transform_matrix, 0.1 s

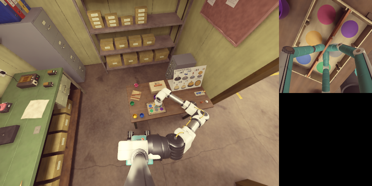R 430 -223 855, 0 -1 -100, -99 -15 0, 0, tips 0 -7 199, 4 4 199, -5 4 199. Base. Camera 46 -11 1939, 47 -1 -88, -3 -100 0
matrix: 0.151 -0.989 0.002 0.430 -0.988 -0.151 -0.011 -0.223 0.011 0.000 -1.000 0.855; gripper: 0.000; thumb: 0.000 -0.007 0.199; index: 0.004 0.004 0.199; middle: -0.005 0.004 0.199
base: 0.000 0.000 0.000

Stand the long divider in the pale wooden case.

matrix: 0.151 -0.989 0.002 0.430 -0.989 -0.151 -0.011 -0.223 0.012 0.000 -1.000 0.853; gripper: 0.002; thumb: 0.000 0.001 0.196; index: -0.006 -0.002 0.195; middle: 0.005 -0.002 0.194
